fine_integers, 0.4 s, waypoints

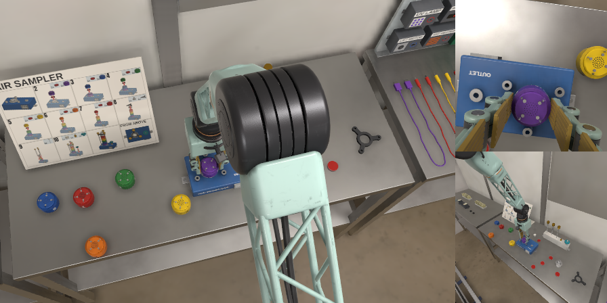R 810 11 949, 0 0 -100, 0 100 0, 57. Base. Camera 318 148 2151, 39 -15 -91, -25 -97 5
81036,1084,94929,-76,-31397,12,5714,0,0,0

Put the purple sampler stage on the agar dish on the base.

81027,1084,94828,-76,-31403,20,6860,1,20,0
